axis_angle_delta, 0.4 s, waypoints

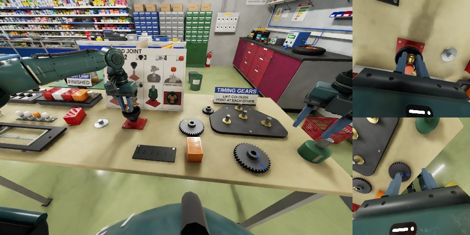R 401 -358 179, 1 -1 -100, -64 -77 0, 55. L 526 274 116, -2 1 -100, 0 100 1, 24. Base. Camera 114 9 420, 77 8 -63, 10 -99 0

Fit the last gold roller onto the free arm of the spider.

right position: 0.0 0.0 0.0
left position: 0.0 0.0 0.0; gripper: 3.5
base: 0.0 0.0 0.0
